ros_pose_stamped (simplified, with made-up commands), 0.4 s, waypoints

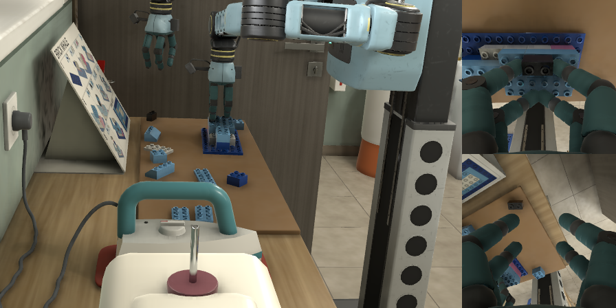R 543 -264 161, 0 0 -100, -45 -89 0, 41, tips 19 -28 131, 19 29 131, -19 29 131, -19 -29 131. L 392 -55 77, 0 3 -100, -6 -100 -3, 25, tips 19 19 130, 19 -22 131, -19 -5 126, -19 5 126. Base. Camera 583 1559 506, -13 -94 -31, -99 12 6
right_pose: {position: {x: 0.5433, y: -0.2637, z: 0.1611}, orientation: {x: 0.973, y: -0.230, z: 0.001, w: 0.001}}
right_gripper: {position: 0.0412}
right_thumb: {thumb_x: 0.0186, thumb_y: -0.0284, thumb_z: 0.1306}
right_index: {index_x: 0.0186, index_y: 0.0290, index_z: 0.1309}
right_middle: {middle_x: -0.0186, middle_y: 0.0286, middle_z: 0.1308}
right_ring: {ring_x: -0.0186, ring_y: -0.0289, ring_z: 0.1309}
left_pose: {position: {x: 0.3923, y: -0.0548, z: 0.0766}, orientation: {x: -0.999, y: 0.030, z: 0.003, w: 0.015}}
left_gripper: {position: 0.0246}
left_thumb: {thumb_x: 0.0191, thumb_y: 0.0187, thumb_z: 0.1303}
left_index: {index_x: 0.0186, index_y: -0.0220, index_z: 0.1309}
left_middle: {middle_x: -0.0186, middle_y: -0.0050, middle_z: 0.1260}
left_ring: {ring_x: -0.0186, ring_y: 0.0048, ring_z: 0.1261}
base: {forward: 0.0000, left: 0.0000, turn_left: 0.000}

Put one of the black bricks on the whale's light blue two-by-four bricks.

right_pose: {position: {x: 0.5433, y: -0.2637, z: 0.1611}, orientation: {x: 0.974, y: -0.227, z: 0.002, w: 0.004}}
right_gripper: {position: 0.0439}
right_thumb: {thumb_x: 0.0186, thumb_y: -0.0304, thumb_z: 0.1306}
right_index: {index_x: 0.0186, index_y: 0.0300, index_z: 0.1309}
right_middle: {middle_x: -0.0186, middle_y: 0.0296, middle_z: 0.1308}
right_ring: {ring_x: -0.0186, ring_y: -0.0299, ring_z: 0.1309}
left_pose: {position: {x: 0.3924, y: -0.0552, z: 0.0689}, orientation: {x: -0.999, y: 0.031, z: 0.003, w: 0.015}}
left_gripper: {position: 0.0102}
left_thumb: {thumb_x: 0.0188, thumb_y: -0.0068, thumb_z: 0.1189}
left_index: {index_x: 0.0186, index_y: 0.0197, index_z: 0.1051}
left_middle: {middle_x: -0.0186, middle_y: 0.0175, middle_z: 0.1101}
left_ring: {ring_x: -0.0186, ring_y: -0.0177, ring_z: 0.1102}
base: {forward: 0.0001, left: -0.0001, turn_left: 0.000}
